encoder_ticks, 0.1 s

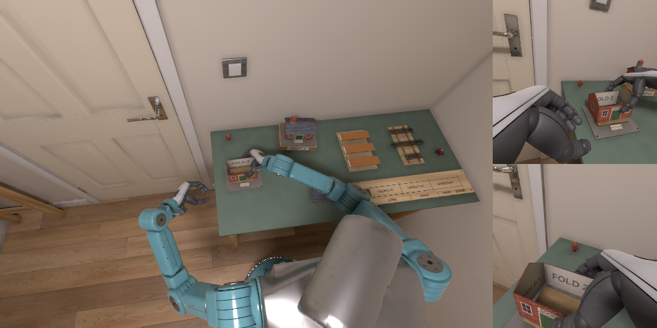R joints 65 -2 -62 76 30 -67 78, 561 148 69, -9 52 -85, 99 0 -10, 72, tips 15 6 124, 21 93 126, 4 93 125. L joints 12 32 29 116 75 -90 27, 443 321 122, -1 -74 -67, -99 -6 8, 25, tips 15 -27 124, 21 -67 125, 4 -66 125. Torso joints 263. Base. Camera 130 224 1026, 42 -8 -90, -14 -99 2
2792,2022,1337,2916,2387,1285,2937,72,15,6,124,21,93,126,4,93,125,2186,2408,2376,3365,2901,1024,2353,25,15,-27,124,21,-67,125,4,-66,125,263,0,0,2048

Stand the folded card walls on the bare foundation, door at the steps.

2800,2037,1313,2927,2397,1296,2957,57,15,15,124,20,89,127,4,88,125,2186,2408,2376,3365,2901,1024,2354,25,15,-27,124,21,-67,125,4,-67,125,262,0,0,2048
